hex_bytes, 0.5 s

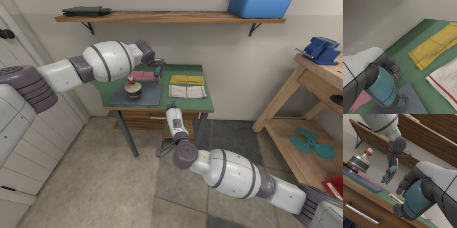R -4 465 451, -10 56 82, -7 -83 56, 28, tips 21 35 153, 30 83 154, 6 83 154. L -86 432 755, 1 100 9, -19 9 -98, 50, tips 21 -23 153, 30 -93 155, 6 -93 155. Base. Head 2 46. Camera 1238, 0 72 70, 100 0 0

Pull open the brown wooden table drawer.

A3654A8A650C80A81BCBA7FC80D7FD8007F88068007EA800800800800800800800941800800800800800800800800800800800800800800
